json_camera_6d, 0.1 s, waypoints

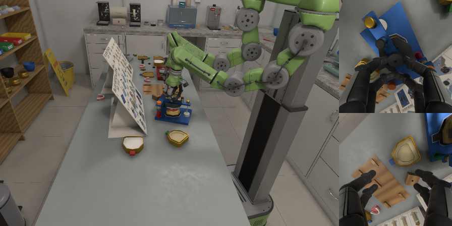R 14 -214 1415, -5 84 54, -49 45 -75, 86, tips 19 -51 147, 18 51 147, -18 51 147, -18 -51 146. L 13 -87 1244, -13 78 61, -72 34 -60, 24, tips 21 19 147, 18 -21 148, -18 -6 142, -18 4 142. Base. Camera 710, 5 -84 -54
{"right": {"position": [0.014, -0.214, 1.415], "rotation": [0.869, 0.306, -0.388, -0.492, 0.449, -0.746], "gripper": 0.086, "thumb": [0.019, -0.051, 0.147], "index": [0.018, 0.051, 0.147], "middle": [-0.018, 0.051, 0.147], "ring": [-0.018, -0.051, 0.146]}, "left": {"position": [0.013, -0.087, 1.244], "rotation": [0.682, 0.516, -0.519, -0.720, 0.345, -0.603], "gripper": 0.024, "thumb": [0.021, 0.019, 0.147], "index": [0.018, -0.021, 0.148], "middle": [-0.018, -0.006, 0.142], "ring": [-0.018, 0.004, 0.142]}, "base": [0.000, 0.000, 0.000]}

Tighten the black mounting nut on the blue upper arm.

{"right": {"position": [0.014, -0.214, 1.415], "rotation": [0.869, 0.307, -0.388, -0.492, 0.449, -0.746], "gripper": 0.087, "thumb": [0.019, -0.051, 0.147], "index": [0.018, 0.052, 0.147], "middle": [-0.018, 0.051, 0.147], "ring": [-0.018, -0.052, 0.146]}, "left": {"position": [0.015, -0.085, 1.245], "rotation": [0.646, 0.528, -0.551, -0.753, 0.318, -0.577], "gripper": 0.009, "thumb": [0.018, -0.008, 0.134], "index": [0.020, 0.018, 0.127], "middle": [-0.018, 0.015, 0.130], "ring": [-0.018, -0.017, 0.130]}, "base": [0.000, 0.000, -0.001]}
